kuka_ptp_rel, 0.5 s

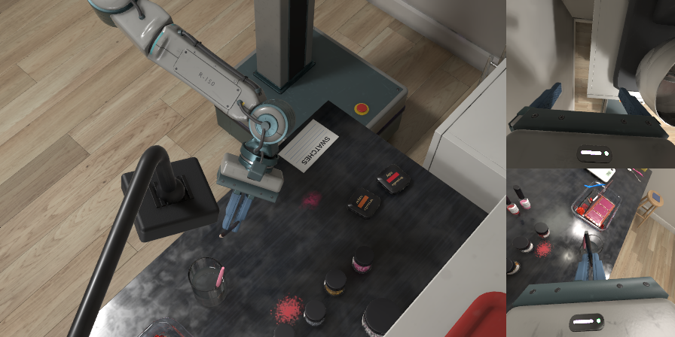R joints -17 75 99 27 -78 70, 433 -745 188, 13 -68 -72, -80 -51 33, 7. L joints 46 24 68 18 -115 -9, 685 464 228, 0 0 -100, 0 -100 0, 110. Torso joints 805. Camera 859 -1071 1280, -38 34 -86, 72 69 -4

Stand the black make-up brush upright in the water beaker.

R: PTP_REL {A1 -0.45, A2 1.65, A3 -7.68, A4 1.82, A5 6.73, A6 15.10}
R: GRIP(0.0)
